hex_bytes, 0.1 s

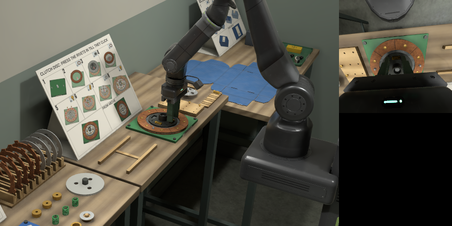R 76 894 1748, 0 100 0, -44 0 -90, 33. Base. Camera 939, 3 45 89, 100 -7 0

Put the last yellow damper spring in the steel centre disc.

80B7697BC8008008B49E8800800800
